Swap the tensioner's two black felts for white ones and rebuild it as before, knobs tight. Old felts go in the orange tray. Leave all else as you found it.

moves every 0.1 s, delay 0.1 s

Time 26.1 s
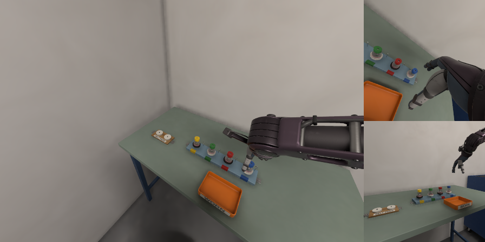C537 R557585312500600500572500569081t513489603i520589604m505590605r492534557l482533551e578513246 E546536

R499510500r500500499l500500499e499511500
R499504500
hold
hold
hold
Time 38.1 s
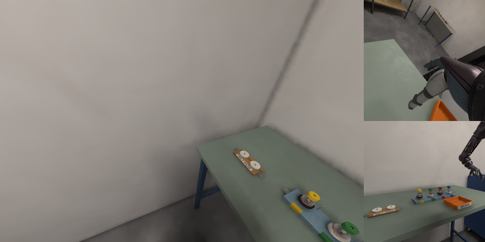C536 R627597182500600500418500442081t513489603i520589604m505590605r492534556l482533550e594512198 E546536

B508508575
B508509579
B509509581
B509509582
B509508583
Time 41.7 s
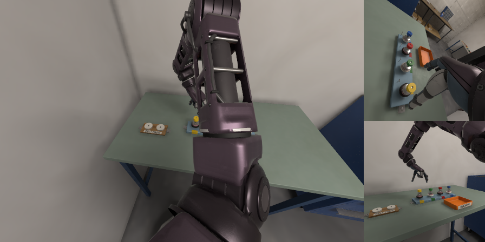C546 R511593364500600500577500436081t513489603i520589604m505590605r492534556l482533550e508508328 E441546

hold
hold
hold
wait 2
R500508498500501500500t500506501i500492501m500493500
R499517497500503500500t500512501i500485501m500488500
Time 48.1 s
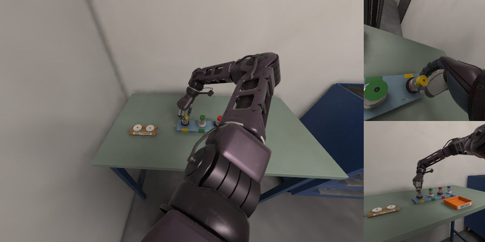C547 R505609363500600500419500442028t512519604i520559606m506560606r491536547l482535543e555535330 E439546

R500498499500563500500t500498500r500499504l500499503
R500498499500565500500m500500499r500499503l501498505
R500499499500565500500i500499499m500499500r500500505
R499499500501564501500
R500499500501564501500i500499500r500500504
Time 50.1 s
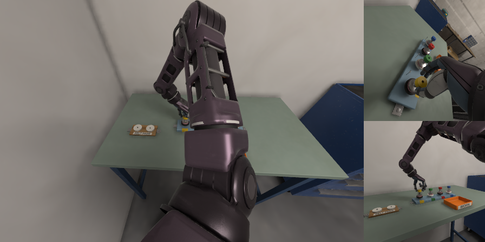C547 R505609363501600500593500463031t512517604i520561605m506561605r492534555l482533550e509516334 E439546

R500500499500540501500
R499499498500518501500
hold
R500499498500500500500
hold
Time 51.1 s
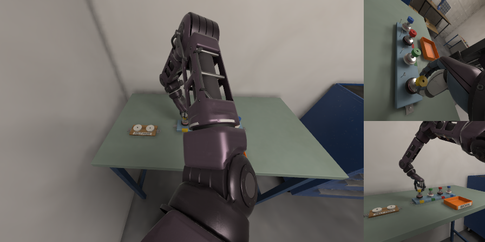C547 R505609363500600500574500433023t512519604i520555606m506556606r492534555l482533550e509519336 E439546

Rt500503499i500498499m500499499
Rt501511498i499496498m499497498r500500498l500500499
Rt502519495i499494497m499494497l501500498
R499500499500494500500i499492497m499493497r500500497
R500499498500483500500t501515497i499492498l501501498
R500499498500468500500t500511497i499493498m500494498r500500498l501500498
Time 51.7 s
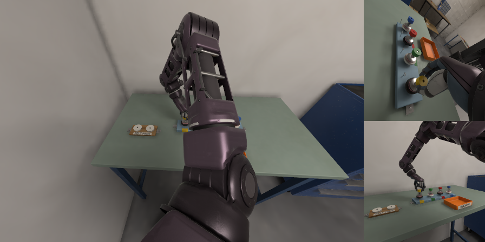C547 R505609363500600500577500436020t513522604i520554605m505555605r492534553l483533548e508518335 E439546

R500499498500454500500r500500498l500500498e489483489
R500499498500446500500t500513497r500500498l500500498e499482489
R501499498500442500500t500515496i499492498m500494498r500500498l500500498e518486493
R501499499500442500500t500517496m500493498r500500498e536492498
R501499499501442500500t499518495i499491497r500500498l500501498e543497499
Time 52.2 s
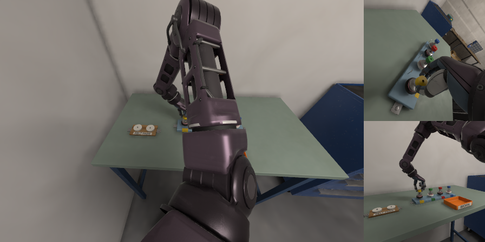C547 R506609363500600499599500510021t514521604i520554605m505554605r492534550l482533545e513511331 E439546

R501499499501441500500r500501498
R501499498501441500500e543498493
R501499498501441500500
R501499499501442500500
R501499499501441500500r500501499l500501499
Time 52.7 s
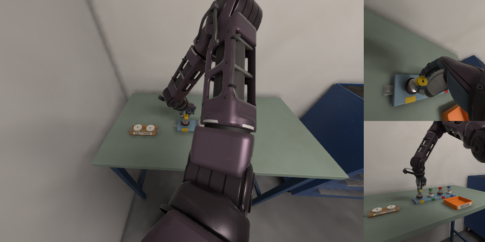C547 R505609363499600500548500588020t514521604i520553605m505554605r492535548l482534543e531509328 E439546

R501499499501442499500
R502499499500442499500
R502499499500442499500
R502499499500442500500
R502499500501442500500
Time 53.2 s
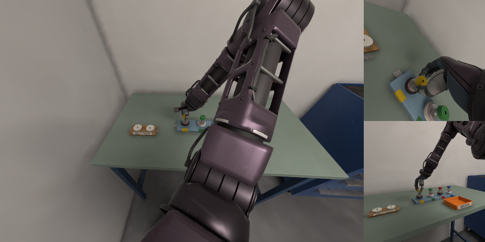C547 R505609363500600500456500590020t514521604i520554605m505554605r492535547l482535543e549510321 E439546

R502499500501441500500
R502499500501442500500t498516495m500492496r499501499
R502499500500442500500e519535508
R502499500500441499500
R502499501500442499500
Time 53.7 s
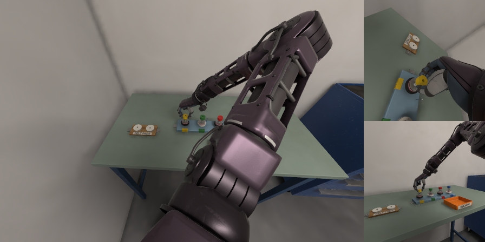C547 R505609362499600500401499515020t512523604i520555605m505556605r491536547l482535542e560523322 E439546

R501499501501442500500
R500499501500442500500
R500499501500442500500
R501499501500453499500
R501499500500474500500
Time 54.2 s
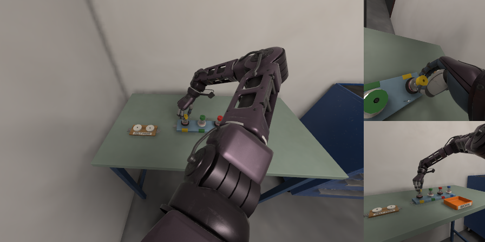C547 R505609362500600500430500428020t511523604i520554605m506556605r491536547l482535542e553539332 E439546

R500499500500491500500t502514496i498490497m500489496
hold
hold
R500499500500504500500t502511497i499493498m499492497
R500499500500508500500t500504499i500497499m499497499
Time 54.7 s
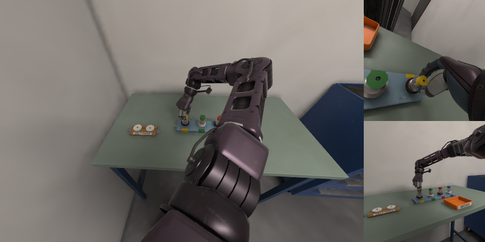C547 R505609362500600500442499419020t511523604i520554605m506556605r491536547l482535542e552541333 E439546

R500498500500517500500t500499500i500501500m500501500
R500499500500528500500t500497500i500503500m500503500
R499499500500542500500t500496500i500505500m500504500
R499499500500554500500t500496500
R499499500500561500500
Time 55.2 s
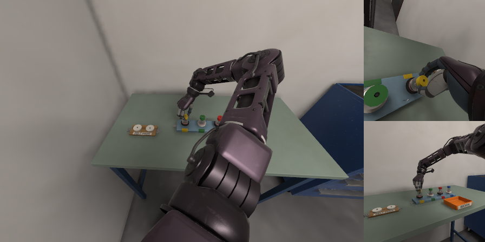C547 R505609362500600500413500451027t510520604i521558605m506561605r491536547l482535542e556531328 E439546

R500499500500564500500i499502500r500500501l500500501
R500499499500564500500t501499500r500499503l500499503
R500499500500564500500t502500501l501497503
R499500500501563500500r500498505l501498504
R499500501501562500500r500500503l500500503
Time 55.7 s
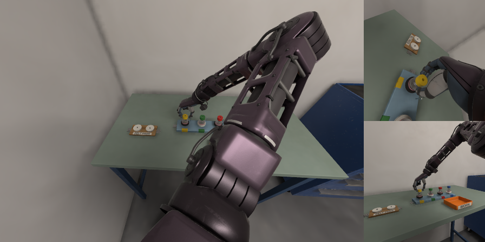C547 R505609362500600499413500550031t512518604i520561605m506561605r491535549l482533545e555514320 E439546

R499500501501562500500r500500503l500500503e464480508
R499499501501563500500r500500503l500500503
R499499500501563500500r500500502e457493515
R500500499500563500500
R500500499500563500500r500500501e462506518
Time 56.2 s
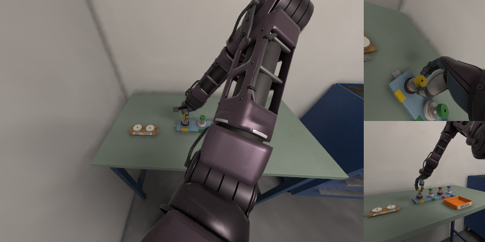C547 R505608363499600500499500600030t512518605i520561605m506561605r491535554l482533550e537508325 E439546

R500500499500562500500
R500500499499563500500e470514517
R500500499499563500500r500499501e471514514
R499500499499563500500e466509510
R499500498499562500500e462507507
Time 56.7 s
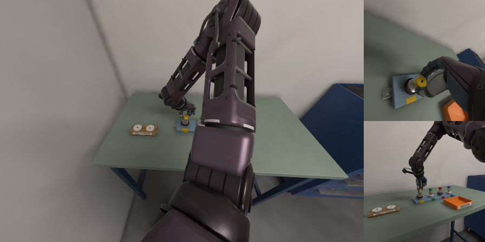C547 R505609363500600500586500552031t512518605i520561605m506561605r491534555l482533550e522513332 E439546

R499500498500562500500e462506505
R499499498500563500500t501500499e467508504
R499499499500563501500e475512506
R499499499500558501500e487515507
R499500499500540501500
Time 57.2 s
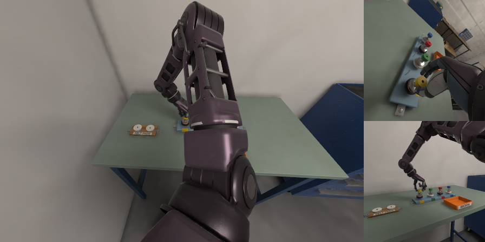C547 R505609363500600500588500453031t513518604i520561605m506561605r491534556l482533550e508517334 E439546

hold
R500499498t500500501
R500499498500500500500
hold
Rt500505500i500495500m500495500
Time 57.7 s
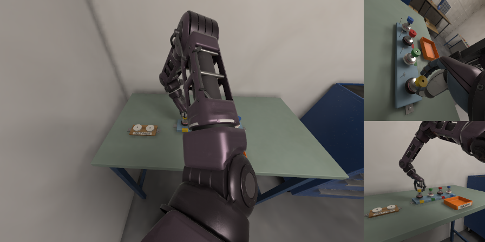C547 R505609363500600500574500433031t513517605i520561605m506561605r491534556l482533550e508518335 E439546

Rt500506500
Rt500506500i500495500m500494500
Rt500501500i500495500m500494500
Ri500495500m500499500
Rt500505499i500499500m499498499
Rt501513497i499497499m499495498r500500498l501500499
Rt501520494i499494497m499492496l501500498
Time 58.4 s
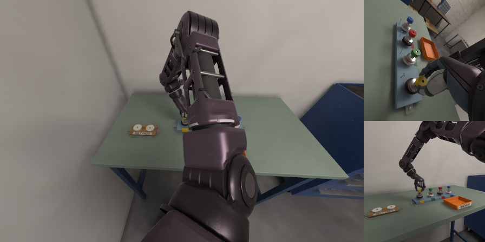C547 R505609363500600500574500433021t513521605i520555606m505556606r491534555l482533550e508518335 E439546

R500499499500494500500t501520493i499492497m500491496r500500497
R500499498500483500500t501519494i499491497m500490496l501500498
R500499498500468500500r500500498l501500498
R500499498500454500500r500500498
R501498498500446500500r500500498l500500498e500482490
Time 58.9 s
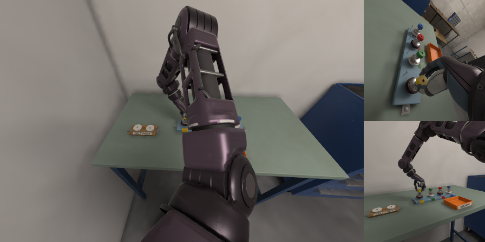C547 R505609363500600500593500463019t514523604i520554605m505555605r492534552l483533547e507515333 E439546

R501498498500442499500e517485493
R501499499500441499500r500500498l500500498e533491497
R501499499500442500500e543496498
R501498499500442501500e548499497
R501498499501442500500t499519494i499493498m500492497r500501498l500501499e545498494
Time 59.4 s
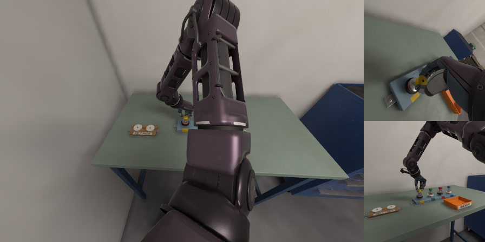C547 R505609363500600499584501555019t515522605i520554605m505555605r492533550l482533544e520510331 E439546

R501499499501441500500
R501498499501441500500
R501498499501442500500e533492485
R501498500501442500500
R501498500501442500500
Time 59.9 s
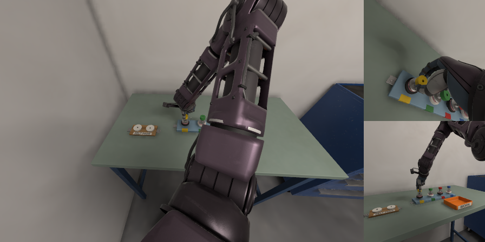C547 R505609363499600500503500600019t514523605i520554605m506555605r492534548l482534544e537508325 E439546

R501498500501442500500t498519494i498492498r500501499l500501499
R501498500501442500500
R501498500501441499500
R501498500501442499500
R501499500500442499500
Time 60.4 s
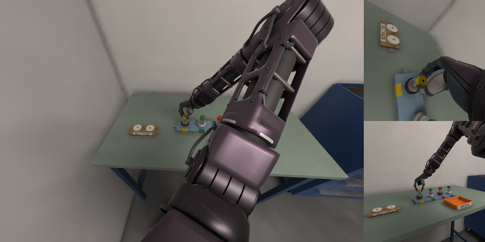C547 R504609362500600500420500560019t513523605i520555605m506556606r492535547l482535543e555514320 E439546

R501499501500442500500e519535508
R501498501500441500500
R500498501500442500500
R500498501500442500500
R499499500500442500500t499517494i499491497m499489496r500501499
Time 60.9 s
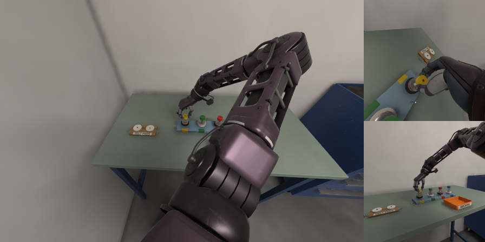C547 R505609362500600500405500468019t513524604i520555606m506556606r492535547l482535543e558530326 E439546

R499499500501442500500
R500498500500454500500
R500498500500474500500
hold
hold
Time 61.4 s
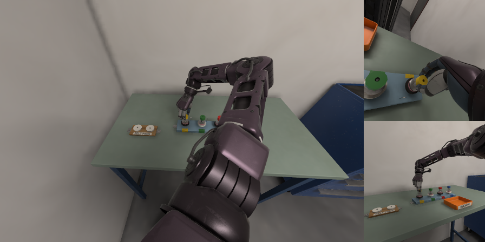C547 R505609362500600500441500419019t513523604i520555605m505556606r492536547l482535543e552541333 E439546

hold
R499499500500503500500t500509498i499496499m500494498
R499499500500507500500t501500500i500499500m500499500
R499498500500517500500t500498500i500502500m500502500
R499498500500527500500t500496500i500504500m500504500
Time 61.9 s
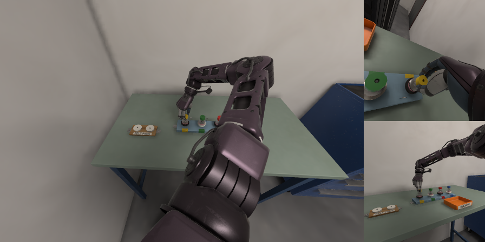C547 R505609363500600500434499425022t513522605i521556606m505557606r492536547l482535543e553539333 E439546

R499499499500542500500t500495500i500506500m500505500r500499501l500500501
R500500499500554500500t500496500i499505500m500504499r500498505l501498502
R500500499500561500500m500502499r500499504l500498504
R500499499500563500500i500501500m500500499r500499503l500499503
R500499499500562500500i500499500m500499500r500500504l500500502
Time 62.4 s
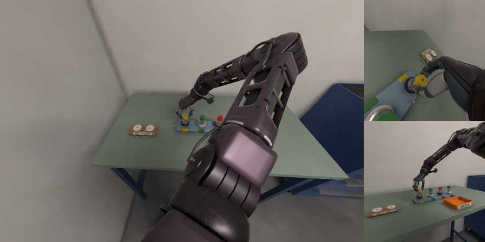C547 R504609363500600500400500500032t513517605i520562606m505562605r492534551l482533546e558524323 E439546

R500499499500563500500l500501503
R499500500500563500500r500500504
R499500500501563500500l500500502
R499500501501563500500l501499502e463480507
R500500501501562500500
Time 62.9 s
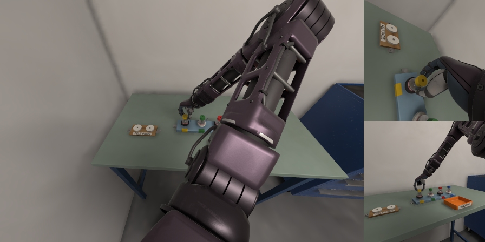C547 R505609362499600499449500586031t513517605i520561606m505561605r492534555l482534549e548510321 E439546

R499500500500563500500
R500500499500562499500e461500517
R500500499500563499500
R500500499500563499500e465510518
R500500499500563500500
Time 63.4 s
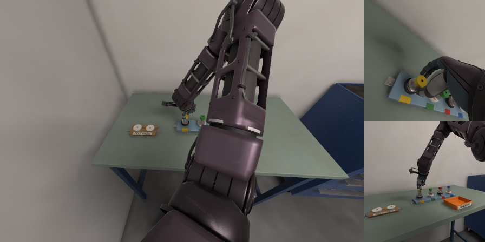C547 R505608363500600500548500588031t513517605i520561606m505561605r492534555l483533550e531510329 E439546

R500500498500563500500e470513514
R500500498500563500500e467510511
R499500498499563500500e461506507
R499500498499563501500e462506505
R499500498500562501500e467508504
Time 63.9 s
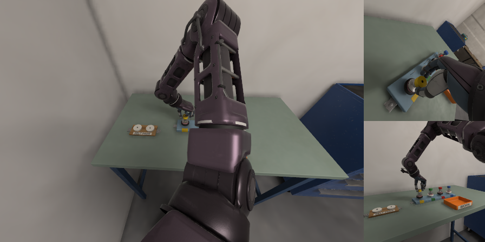C547 R505609363500600500600500503031t513517605i520561606m505561605r492534555l483533550e514514333 E439546

R499499499500562500500e476512505
R499499499500559500500e487515507
R499499499500540501500
R500500498500518501500
hold
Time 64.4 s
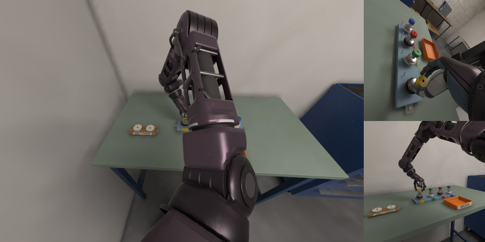C547 R505609363500600500574500433031t513517605i520561606m505561605r492534555l483533550e508518335 E439546

hold
R499499499
Rt500505500i500494500m500495500
hold
Rt500505500i500494500m500495500
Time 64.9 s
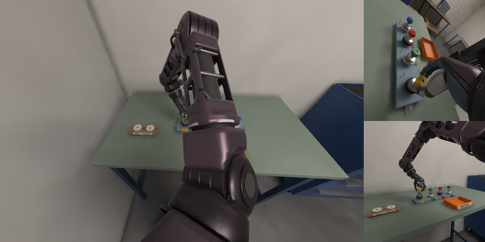C547 R505609363500600500574500433025t513520605i520557606m505558605r492534555l483533550e508518335 E439546

Rt500505500i500494500m500495500
Rt500499500i500499500m500494500
Rt500504499i499497499m500498499
Rt501512497i499494498m500496498r500500498l500500499
Rt501518495i499492497m499494496l500500498
R500500499500494500500t501514496i499493498m499495497r500500497
R500499499500483500500t501514497i499492498m500493498l501500498
R500499498500468500500t501514496m500493498r500500498l501500498
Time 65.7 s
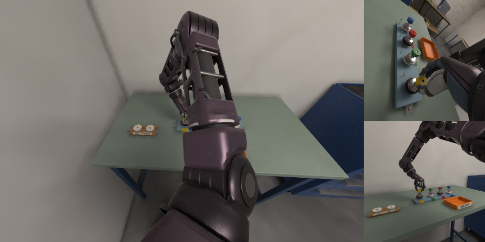C547 R505609363500600500577500436020t513522604i520554605m505555605r492534553l482533548e508518335 E439546

R500499498500454500500r500500498e490483489
R500499498500445500500t500515496r499500498l500500498e500482489
R500499498500443499500t500517495i498491497m500493497r499500498l500500498e518486493
R500499499500442500500t500519494m500492497r500500498e535492498
R501499499500442500500i498490497r500501498l500500498e543496499
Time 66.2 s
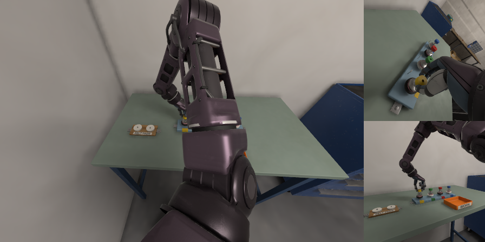C547 R505609363500600500599500511020t514522604i520554606m505555605r492534550l483533545e512511331 E439546

R501499498501442500500r500501498e548499498
R500499499501442500500t499519494l500501499
R500499499501443500500
R500499499500442500500
R500499499500442500500r500501499l500501499
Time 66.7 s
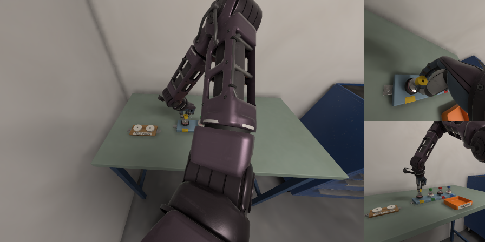C547 R505609363500600500549500587019t514522604i520554606m505555605r492535548l482534544e530509328 E439546

R500499499500442500500
R501499499501442500500e537500484
R501499499501441500500
R501498499501443500500
R500499500500442500500
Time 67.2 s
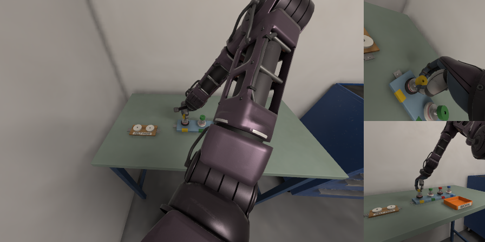C547 R504608363499600500456500590019t513522604i520554606m505555605r492535547l482535543e548509321 E439546

R501499500500442499500
R501499500501442499500
R500499500501442500500
R500499500500443500500
R500499500500442500500
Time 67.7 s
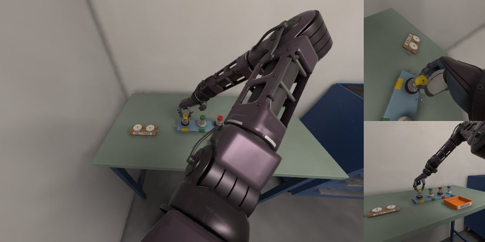C547 R504608362500600500401500515019t513523604i520554606m505555606r492535547l482535543e559523323 E439546

R499499500500443500500
R499499500500442500500
R499499500500443499500
R499499500500453499500t499517495m500490496r500501499
R499499500500475500500
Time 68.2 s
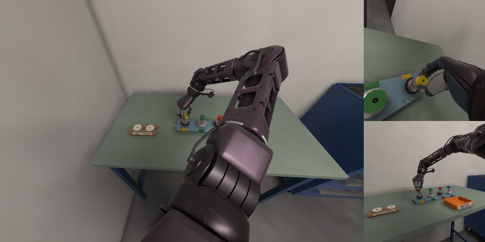C547 R505608362500600500430500428019t513523604i520554606m505555606r492536547l482535543e552539333 E439546

R499499500500492500500
hold
hold
R499499500500503500500t500513496i499492497m499492497
R499499500500508500500t500504499i500497499m500497499
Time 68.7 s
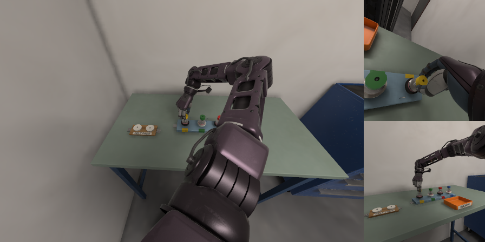C547 R505608363500600500441500419019t512523604i520554606m506556606r492536547l482535543e552541333 E439546

R499499500500517500500t500499500i500501500m500501500
R499499500500528500500t500497500i500503500m500503500
R498499499500543500500t500495500i499505500m500504500
R498499500500555500500t501494500i499507499m500504499r500499503l500500502
R499499499500562501500t501497500l500499502
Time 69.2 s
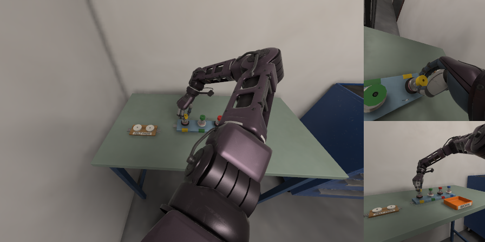C547 R504608362500600500413500450027t512519604i520559606m506560606r492536547l482535543e556530328 E439546

R500499499500564501500i500502500m500501500r500498506l500498505
R500499499500564500500r500499503l500499503
R500499500500564500500r500498503
R499499500500563500500i500499500r500499503l500500501
R499499500501563500500l500500501
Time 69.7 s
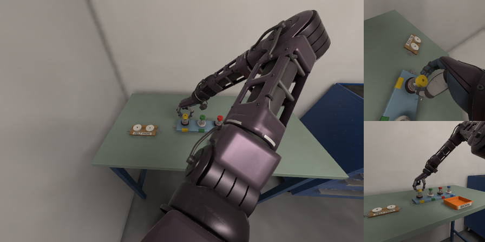C547 R504608363500600499413500550032t513517604i520562605m506562606r492534552l482533547e554514320 E439546

R499500500501562500500r500500503l501500503e464479508
R499500500501562500500
R499500500500563500500
R500500500500563500500e460501517
R501500499500563499500
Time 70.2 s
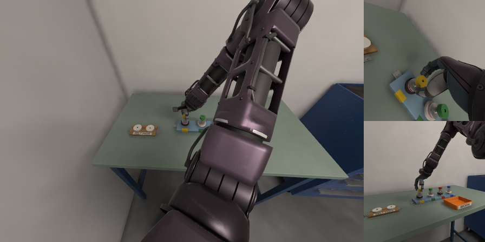C547 R504608363499600500499500600032t513517604i520561605m506561606r492533556l482533550e537508325 E439546

R500500499500562499500e466510517
R500500499500563500500
R500500499500563500500e474516515
R500500498499563500500e468511511
R500500497499563500500e460506507
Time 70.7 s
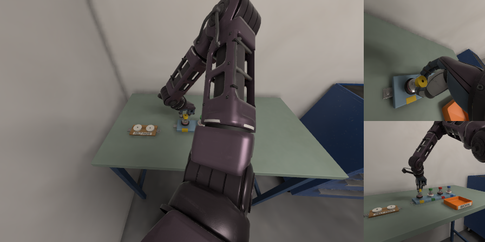C547 R505608363500600501585500552032t513517604i520561605m506561606r492533556l482533550e522513332 E439546

R499500498500562500500e460504504
R499500498500563501500e465508504
R499500498500562501500e476512505
R499500499500559501500e488515507
R499499499499539501500
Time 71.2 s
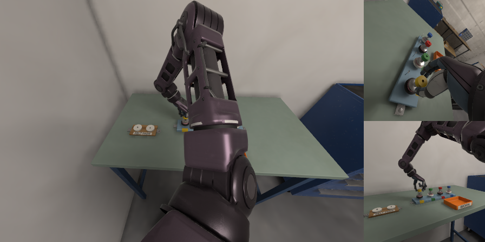C547 R505609362500600500588500453032t513517604i520561605m506561606r492533556l482533550e508517334 E439546

R500499499499518501500
hold
hold
hold
Rt500505500i500495500m499494500
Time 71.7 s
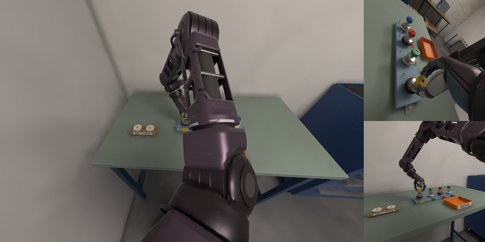C547 R505608363500600500574500432032t513517604i520561605m506561606r492533556l482533550e508518335 E439546

hold
Ri500495500m500494500
Rt500504500i500495500m500494500
Rt500499500i500495500m500499499
Rt500502500i500498500m500497499
R499500499t501510498i499496499m500495498r500501498l500500499
Rt501517496i499494498m500492497r500500497l500500498
